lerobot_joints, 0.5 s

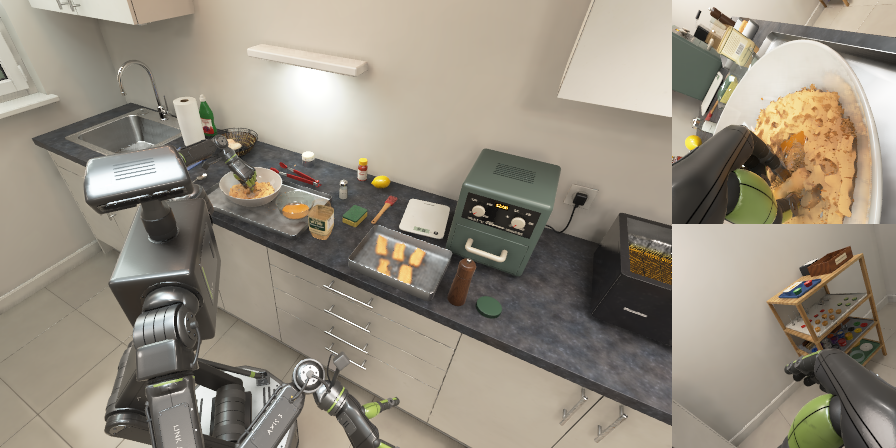R joints 10 60 -19 129 -7 -90 151, 486 -419 111, 90 -4 -43, -4 -100 0, 96, tips 15 -12 123, 21 106 124, 4 106 126, -13 107 121, -27 101 104. L joints 102 123 -103 75 124 -78 -107, 167 669 28, 20 16 -97, -66 75 -1, 5, tips 15 -32 124, 15 -61 125, 7 -44 68, -10 -41 60, -21 -40 55. Torso joints 435. Base. Camera 290 -697 911, 15 76 -63, 98 -18 1
{"right_j1.pos": 10.1, "right_j2.pos": 60.5, "right_j3.pos": -19.1, "right_j4.pos": 128.7, "right_j5.pos": -6.9, "right_j6.pos": -90.1, "right_j7.pos": 151.1, "right_grip.pos": 100, "right_thumb_x.pos": 15.3, "right_thumb_y.pos": -12.4, "right_thumb_z.pos": 123.0, "right_index_x.pos": 20.9, "right_index_y.pos": 106.2, "right_index_z.pos": 124.0, "right_middle_x.pos": 3.9, "right_middle_y.pos": 106.3, "right_middle_z.pos": 125.5, "right_ring_x.pos": -12.6, "right_ring_y.pos": 106.7, "right_ring_z.pos": 121.5, "right_little_x.pos": -27.3, "right_little_y.pos": 101.2, "right_little_z.pos": 103.9, "left_j1.pos": 102.2, "left_j2.pos": 123.0, "left_j3.pos": -103.2, "left_j4.pos": 74.5, "left_j5.pos": 124.2, "left_j6.pos": -78.4, "left_j7.pos": -106.8, "left_grip.pos": 5, "left_thumb_x.pos": 15.2, "left_thumb_y.pos": -32.3, "left_thumb_z.pos": 123.9, "left_index_x.pos": 15.5, "left_index_y.pos": -61.1, "left_index_z.pos": 125.0, "left_middle_x.pos": 6.8, "left_middle_y.pos": -43.6, "left_middle_z.pos": 67.9, "left_ring_x.pos": -10.2, "left_ring_y.pos": -41.4, "left_ring_z.pos": 60.3, "left_little_x.pos": -21.4, "left_little_y.pos": -40.2, "left_little_z.pos": 54.6, "t1.pos": 435.2, "forward.pos": 0.0, "left.pos": 0.0, "turn_left.pos": 0.0}

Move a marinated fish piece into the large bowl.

{"right_j1.pos": 10.1, "right_j2.pos": 60.5, "right_j3.pos": -19.0, "right_j4.pos": 128.7, "right_j5.pos": -6.9, "right_j6.pos": -90.1, "right_j7.pos": 151.1, "right_grip.pos": 100, "right_thumb_x.pos": 15.1, "right_thumb_y.pos": -13.0, "right_thumb_z.pos": 123.2, "right_index_x.pos": 20.9, "right_index_y.pos": 106.4, "right_index_z.pos": 124.1, "right_middle_x.pos": 3.8, "right_middle_y.pos": 106.5, "right_middle_z.pos": 125.5, "right_ring_x.pos": -12.5, "right_ring_y.pos": 105.8, "right_ring_z.pos": 121.5, "right_little_x.pos": -28.2, "right_little_y.pos": 104.3, "right_little_z.pos": 102.0, "left_j1.pos": 102.2, "left_j2.pos": 123.0, "left_j3.pos": -103.2, "left_j4.pos": 74.5, "left_j5.pos": 124.2, "left_j6.pos": -78.5, "left_j7.pos": -106.8, "left_grip.pos": 20, "left_thumb_x.pos": 15.1, "left_thumb_y.pos": -22.1, "left_thumb_z.pos": 124.2, "left_index_x.pos": 15.4, "left_index_y.pos": -71.5, "left_index_z.pos": 125.3, "left_middle_x.pos": 6.7, "left_middle_y.pos": -43.6, "left_middle_z.pos": 73.1, "left_ring_x.pos": -10.2, "left_ring_y.pos": -39.3, "left_ring_z.pos": 64.4, "left_little_x.pos": -21.4, "left_little_y.pos": -39.2, "left_little_z.pos": 58.7, "t1.pos": 435.2, "forward.pos": 0.0, "left.pos": 0.0, "turn_left.pos": 0.0}
